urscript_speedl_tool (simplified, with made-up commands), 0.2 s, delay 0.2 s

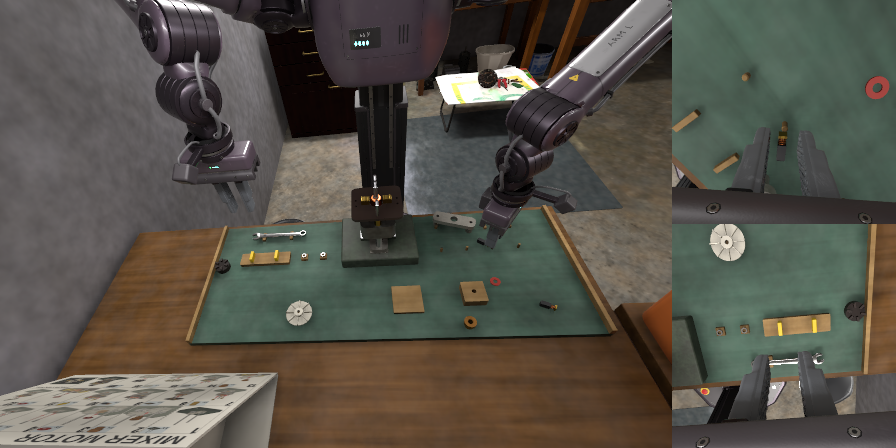R -227 394 428, 0 100 0, -100 0 3, 22. L 271 575 445, 0 100 0, -67 0 -74, 22. Base. Camera 623, -9 74 67, 99 13 0

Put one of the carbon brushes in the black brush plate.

right: speedl(in_tool([0.000, 0.000, 0.000, 0.00, 0.00, 0.00]), a=5)
right: rq_move(203)
left: speedl(in_tool([0.002, -0.002, 0.057, 0.00, 0.00, 0.04]), a=5)
left: rq_move(204)
set_base([0.000, 0.000, 0.00])
